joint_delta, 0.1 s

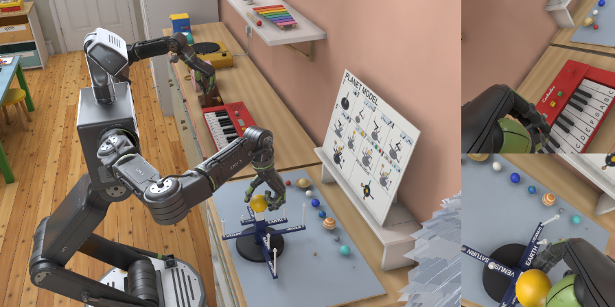R joints 112 72 -101 103 93 -90 38, 414 -369 960, -45 6 -89, 88 -11 -46, 60, tips 15 9 125, 24 84 125, 6 84 125, -10 40 65, -22 39 57. L joints 131 86 -109 125 95 -71 16, 390 312 1015, 0 0 -100, -91 42 0, 0, tips 15 -43 124, 24 -51 125, 5 -51 125, -10 -41 61, -22 -40 55. Torso joints 344. Base. Camera 134 -1364 1802, 17 82 -54, 97 -23 -5

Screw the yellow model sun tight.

R512488482485550531197500t500500500m500501500r500500501l501500501 L500500500500500500500501t500497499i500502500m501502499r500500500l501500499
